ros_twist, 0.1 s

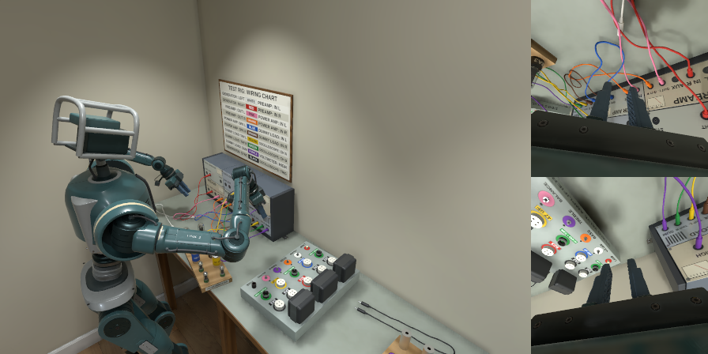R 554 -120 1061, 37 -3 -93, 5 100 -1, 25. L 390 398 964, 50 -24 -83, 59 80 12, 25. Base. Camera 18 -1103 1779, 44 78 -44, 86 -50 -2

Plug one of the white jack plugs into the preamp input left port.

right_twist: {linear: {x: 0.000, y: 0.000, z: 0.000}, angular: {x: 0.00, y: 0.00, z: 0.00}}
right_gripper: {position: 0.025}
left_twist: {linear: {x: -0.089, y: -0.024, z: -0.042}, angular: {x: -0.06, y: 0.12, z: -0.66}}
left_gripper: {position: 0.026}
cmd_vel: {linear: {x: 0.000, y: 0.000}, angular: {z: 0.00}}
